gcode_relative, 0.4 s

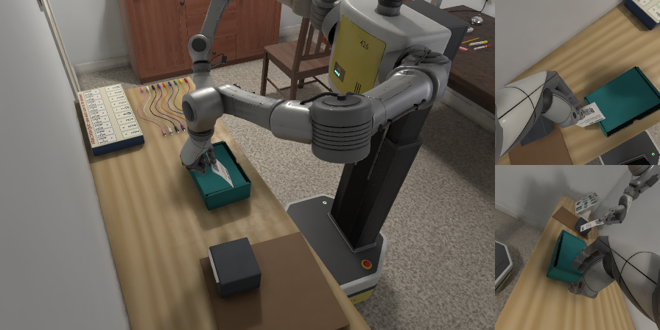R 513 -224 158, 2 13 -99, 17 98 14, 29, tips 15 28 134, 24 73 136, 7 73 135, -11 74 131. L 598 77 215, -56 -16 -81, -82 -4 57, 0, tips 17 -42 133, 18 -53 135, 7 -48 68, -11 -47 60. Base. Camera 771 796 911, -27 -67 -69, -94 35 3

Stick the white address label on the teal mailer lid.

T1 G91 G1 X0.0 Y-0.4 Z-0.1 A0.0 B0.0 C0.0 S29.7
T2 G91 G1 X-25.9 Y-79.2 Z-4.6 A0.0 B0.0 C1.5 S0.0
